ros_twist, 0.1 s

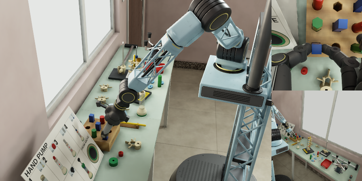R 561 467 902, 42 -1 -91, 7 -100 4, 16, tips 0 -21 175, 30 94 176, 0 18 178, -30 95 177. Camera 52 1510 1815, 28 -81 -51, -94 -33 2

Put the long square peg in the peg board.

twist: {linear: {x: 0.002, y: 0.002, z: -0.021}, angular: {x: 0.00, y: 0.00, z: 0.00}}
gripper: {position: 0.001}
thumb: {thumb_x: 0.000, thumb_y: 0.000, thumb_z: 0.000}
index: {index_x: 0.000, index_y: 0.000, index_z: 0.000}
middle: {middle_x: 0.000, middle_y: 0.000, middle_z: 0.000}
ring: {ring_x: 0.000, ring_y: 0.000, ring_z: 0.000}
